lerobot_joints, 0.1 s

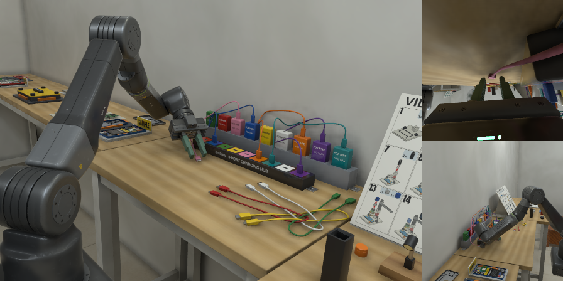R joints -33 55 67 -33 103 -34, 556 119 20, -24 -79 -57, 96 -29 0, 30. Torso joints 304. Base. Camera -130 -672 385, 65 70 -29, 74 -67 4
{"j1.pos": -33.2, "j2.pos": 54.8, "j3.pos": 67.5, "j4.pos": -32.7, "j5.pos": 103.1, "j6.pos": -33.5, "grip.pos": 27, "t1.pos": 304.3, "forward.pos": 0.0, "left.pos": 0.0, "turn_left.pos": 0.0}

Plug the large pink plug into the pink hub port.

{"j1.pos": -33.2, "j2.pos": 54.8, "j3.pos": 67.5, "j4.pos": -32.7, "j5.pos": 103.1, "j6.pos": -33.5, "grip.pos": 13, "t1.pos": 304.3, "forward.pos": -0.2, "left.pos": 0.0, "turn_left.pos": 0.0}
